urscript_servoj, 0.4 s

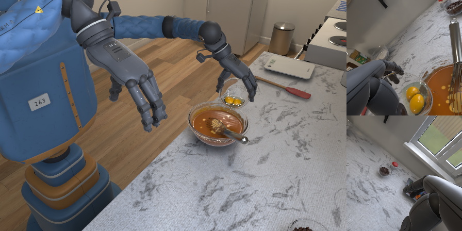R joints 117 19 -74 81 72 -97 59, 593 -72 346, 0 0 -100, 100 0 0, 96, tips 17 -13 122, 29 106 124, 6 107 125, -18 107 121. L joints 85 56 -65 93 55 -81 42, 626 375 150, -2 8 -100, -99 -17 0, 96, tips 17 6 123, 30 -112 119, 6 -104 125, -18 -105 121. Torso joints 316. Camera 903 -383 659, -45 65 -62, 82 57 0
servoj([2.0391, 0.3311, -1.2976, 1.4158, 1.2621, -1.6922, 1.0265]) # right
rq_move(0) # right
set_thumb([0.017, -0.013, 0.122]) # right
set_index([0.029, 0.106, 0.124]) # right
set_middle([0.006, 0.107, 0.125]) # right
set_ring([-0.018, 0.107, 0.121]) # right
servoj([1.4877, 0.9691, -1.1335, 1.6319, 0.9663, -1.4221, 0.7361]) # left
rq_move(0) # left
set_thumb([0.017, 0.006, 0.123]) # left
set_index([0.030, -0.112, 0.119]) # left
set_middle([0.006, -0.104, 0.125]) # left
set_ring([-0.018, -0.105, 0.121]) # left
set_torso([0.316])

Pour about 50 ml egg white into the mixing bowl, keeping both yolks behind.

servoj([1.4887, 0.9690, -1.1332, 1.6323, 0.9663, -1.4233, 0.7361]) # left
rq_move(36) # left
set_thumb([0.017, -0.008, 0.125]) # left
set_index([0.032, -0.103, 0.122]) # left
set_middle([0.004, -0.092, 0.126]) # left
